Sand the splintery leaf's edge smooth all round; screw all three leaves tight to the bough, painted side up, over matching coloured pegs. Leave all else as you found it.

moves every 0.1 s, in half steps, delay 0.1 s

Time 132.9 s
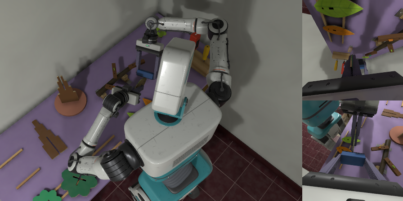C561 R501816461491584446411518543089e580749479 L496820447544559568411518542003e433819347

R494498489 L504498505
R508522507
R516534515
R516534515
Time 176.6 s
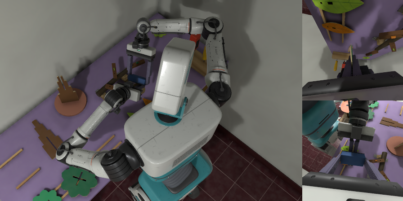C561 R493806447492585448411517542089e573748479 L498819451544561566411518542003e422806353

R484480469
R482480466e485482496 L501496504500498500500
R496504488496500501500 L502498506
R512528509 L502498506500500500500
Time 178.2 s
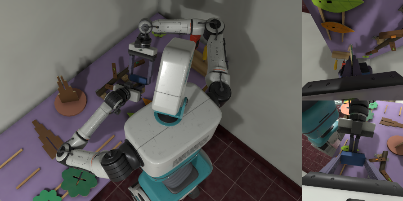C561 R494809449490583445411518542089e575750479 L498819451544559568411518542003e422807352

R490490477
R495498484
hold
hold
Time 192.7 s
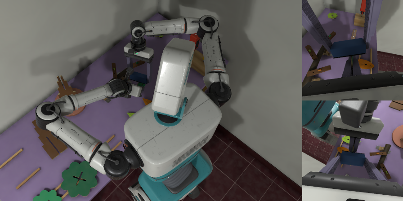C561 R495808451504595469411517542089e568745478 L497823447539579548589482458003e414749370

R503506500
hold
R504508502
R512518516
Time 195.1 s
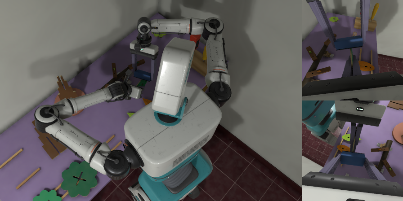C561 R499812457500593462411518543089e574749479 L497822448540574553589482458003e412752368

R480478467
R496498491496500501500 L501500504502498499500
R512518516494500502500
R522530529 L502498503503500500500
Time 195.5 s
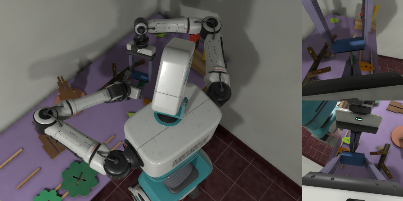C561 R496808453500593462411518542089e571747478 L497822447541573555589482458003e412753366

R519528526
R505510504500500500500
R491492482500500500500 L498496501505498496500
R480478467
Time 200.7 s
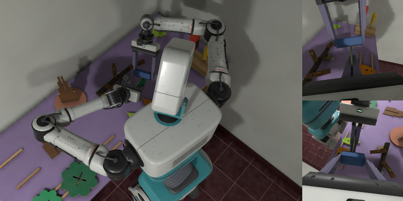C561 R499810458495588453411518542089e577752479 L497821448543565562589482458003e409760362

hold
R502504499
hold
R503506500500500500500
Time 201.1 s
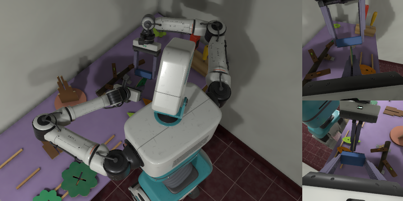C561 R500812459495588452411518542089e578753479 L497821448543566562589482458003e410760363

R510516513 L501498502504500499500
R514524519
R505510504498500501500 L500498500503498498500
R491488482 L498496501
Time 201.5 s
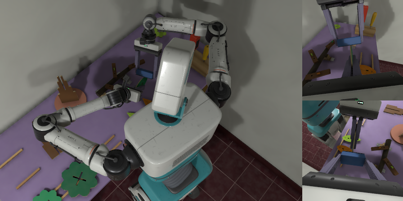C561 R502815462494587452411518542089e579754479 L498822449543565563589482458003e409761363

R483474470
R481472472
R494494492
R510518513496500501500 L502502503502500499500
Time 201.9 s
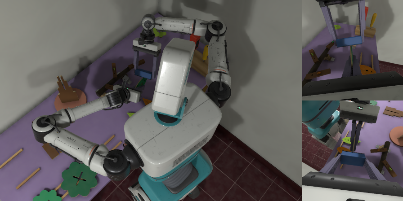C561 R500811459495588452411517542089e577753479 L497821448543564564589482458003e409762362

R519532526
R518530524 L498498501
R504508502
R490486483
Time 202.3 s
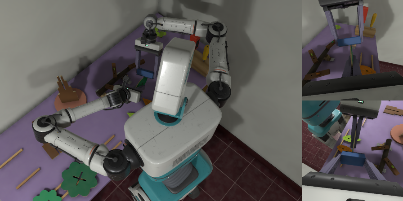C561 R502816463494586450411518542089e579755479 L497821449543564564589482458003e409762362

R480472470500500500500
R481472472
R496494491
R510518513
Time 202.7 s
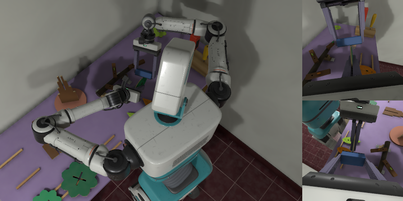C561 R500811459494587451411518543089e578753479 L497821448543563564589482458003e409762361

R519532526498500501500 L501500502503500500500
R518530524 L501498502
R502508503
R490486483
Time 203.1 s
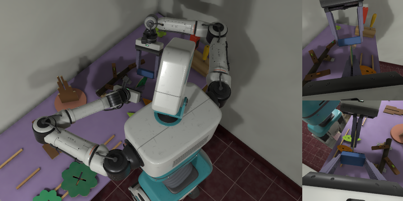C561 R503816463493586450411518542089e580756479 L497821449543563564589482458003e409763362

R480470470500500500500
R481470472
R495494494
R511518514
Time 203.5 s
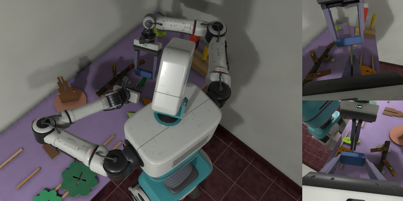C561 R500812460494587451411518543089e578754479 L497821449543563565589482458003e409763361

R519532526498500501500 L501500502502498499500
R517528522e510508500
R504508502e500494500 L499498498502500499500
R490486483
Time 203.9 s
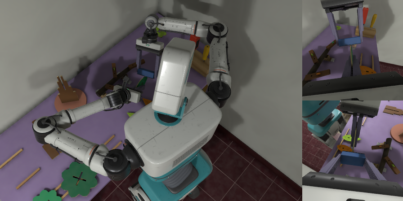C561 R503817464493586449411518542089e580756479 L498821449543563565589482458003e409764362

R481472472
R480470473
R494492492
R508514511
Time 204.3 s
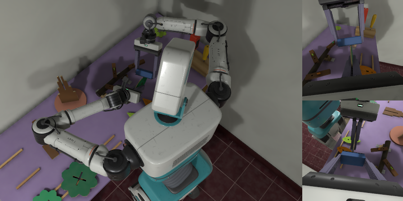C561 R501813460494587450411518542089e579753479 L497821449543562565589482458003e409764361

R517526522
R514524522
R502504503
R492486486500500500500
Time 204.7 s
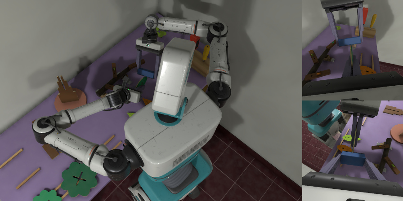C561 R503817464493586449411518542089e580755479 L497821449543563565589482458003e409764361

R488484484
R494492492
hold
L501500502
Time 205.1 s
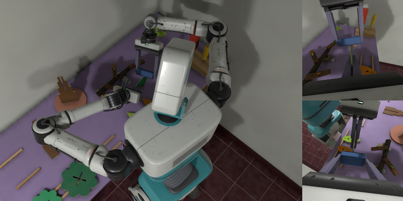C561 R502814462493586450411518542089e579755479 L497821449543562565589482458003e409764361

R498498497
R490488487
R487480480 L501500502502500499500
R497496492 L501498502
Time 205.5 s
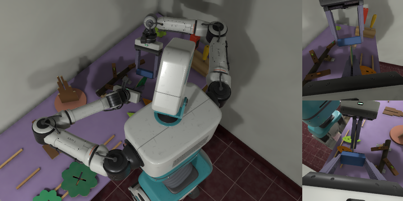C561 R501813461493586450411518542089e579754479 L497821449543562565589482458003e409764361

R508518511498500501500
R517530522
R516528521
R504508502
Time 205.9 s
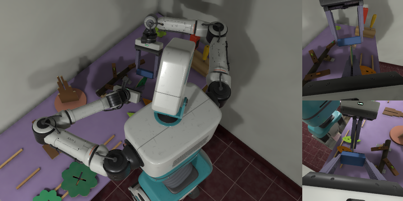C561 R502815463493586449411518542089e580755479 L498821449543563565589482458003e409764361

R491490484
R484478475
R484476475
R497494492
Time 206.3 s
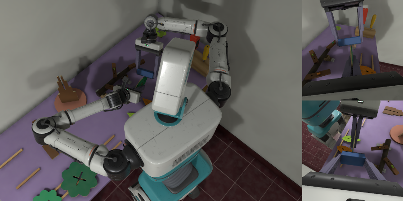C561 R502814462493586450411518543089e579755479 L497821448544562565589482458003e409764361

R508516511
R517530522
R516528521
R503508500
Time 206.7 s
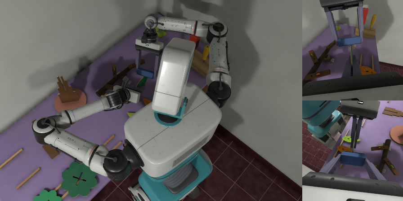C561 R503816463493586449411518542089e580756479 L498821449544562565589482458003e409764361

R490490483
R484476475
R484476475
R494494492
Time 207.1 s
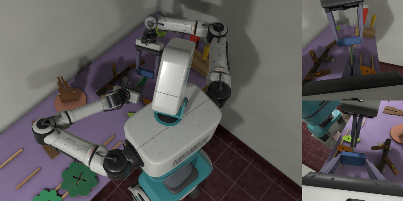C561 R502815462493586450411518543089e580755479 L497821448544562565589482458003e409764361

R506514508
R510516510
R505508504
hold
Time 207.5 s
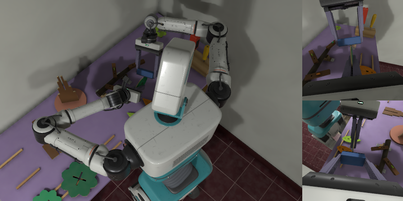C561 R502815462493586449411518542089e580756479 L498821449543563565589482458003e409763362

hold
R507512510496500501500 L500498503506498498500
R512518516492502503500 L501496504511498494500
R501502502491502504500 L501496504511498494500
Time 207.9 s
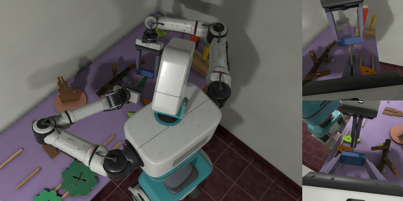C561 R503816463492585448411518542089e580756479 L497821449543561566589482458003e409765361

R487480482491502504500 L500494503509498496500
R481470474 L501496502508498497500
R483472478
R495490494494500502500 L502498503506498498500
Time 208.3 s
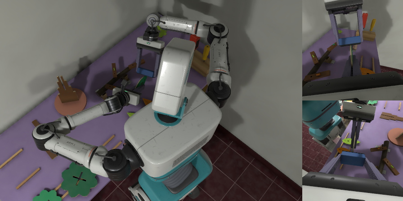C561 R502813462489582444411518543089e581757479 L497820449544556570589482458003e408771357

R507512510491500504500 L501498504508498497500
R513526518
R514526515497502502500 L501496502503500498500
R503504500495502504500 L501496502506500498500
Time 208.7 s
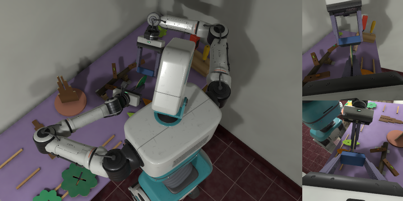C561 R502814464488579440411518542089e581758479 L497820450545552573589482458003e408774356

R488480484494502502500 L500496503509498496500
R480468477496500501500
R484470479 L501498502504500499500
R496490495495500504500 L504498505506500498500e504530489
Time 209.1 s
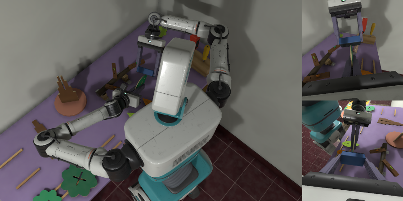C561 R501812462486577438411518543089e582759479 L497820450545548575589482458003e408778353

R506512508491502504500e507508500 L504498505508498497500e508542484
R512528513492502503500e507512500
R512528513e509512498 L501498502503500498500
R503506500e504502499 L501498502
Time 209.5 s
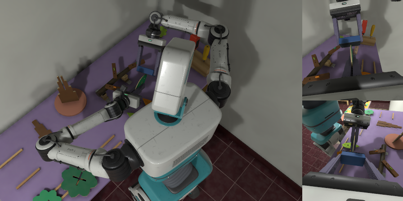C561 R502813464483573434411518542089e582760479 L498820450545545577589482458003e409783351

R492484489e496492501
R489484486
R494494492
hold
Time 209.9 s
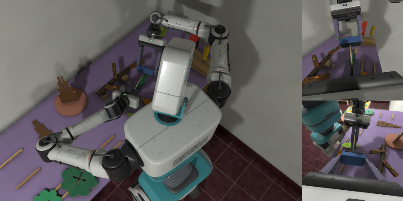C561 R502812463483574435411518543089e582759479 L497819450545544577589482458003e409784350

hold
R501480512
R507464522500496503500 L503500500499500498500
R513472510506482515500 L503500498493494490500e505516496
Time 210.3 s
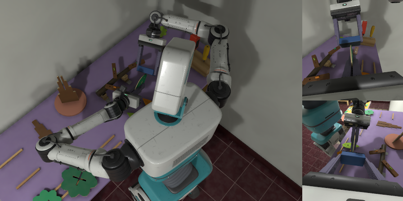C561 R502809465483574434411518542089e582758479 L498819450546544578589482458003e409784351

R518490484514466529500 L504496495486488481500e507528492
R524498465522450543500 L506492491481484474500
R529498456525438554500 L506490491477482470500
R531496454526432555500 L506488491476480468500
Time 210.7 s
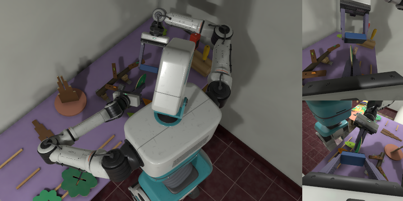C561 R506807462483577438402495519089e588758478 L498818449545545577589467468003e410788350

R530498453526432555500 L506490491475480466500
R527498452526432558500e560500483 L506490491475478466500
R528496454526434558500e558500477 L507488492476478468500
R528496454525436554500 L507488492476478468500
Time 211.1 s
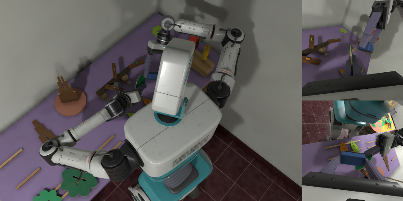C561 R513806451479581446418455464089e600760475 L499816447545548575580440490003e411791349

R526498455524438552500 L507490492476478468500
R524498455525436554500 L504490492476478468500
R517504452524436552500 L506490491476478468500
R494530449518454537500 L507488492477478470500
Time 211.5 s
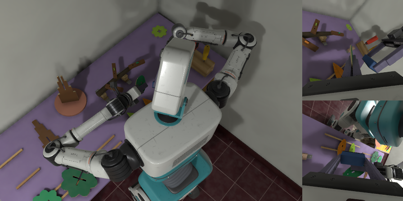C561 R518806441470581450469442424089e613761469 L501813446545551573562423516003e413795350

R469558446507476520500 L505488494477476470500
R450578443 L504490492476476468500
R442586443501498502500 L504490492477478470500
R450572453e444528525 L504490495482482476500
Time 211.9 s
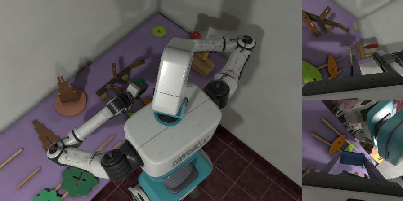C561 R513817429467580449498446416089e610766470 L502811444545554572537416540003e416799351

R463552468 L504494495487486482500
R482528486 L503496498493492490500
hold
hold
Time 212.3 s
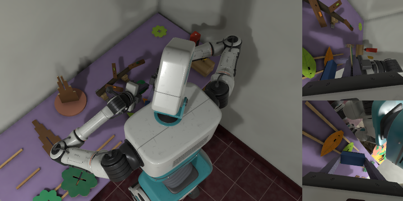C561 R505829421467580450499446416089e600771474 L503809443545555571520417552003e418801352

hold
hold
hold
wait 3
R516476515 L497504502504508509500
